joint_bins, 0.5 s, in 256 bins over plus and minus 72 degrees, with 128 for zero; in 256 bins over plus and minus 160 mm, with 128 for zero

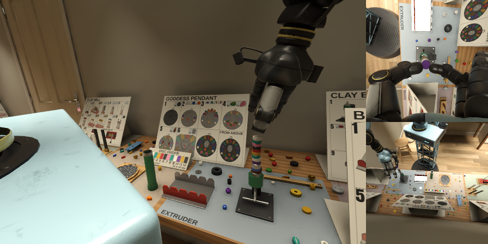R joints 3 22 -3 129 30 39 -55, 531 38 1012, -6 31 -95, 91 40 7, 12, tips 0 -21 158, 30 111 168, 0 14 160, -30 111 167. Torso joints 565. Camera 153 -163 1141, 59 77 -26, 78 -62 -8

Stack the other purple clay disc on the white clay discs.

127 130 127 128 130 126 125 0 128 129 127 128 128 128 128 128 128 128 128 128 128
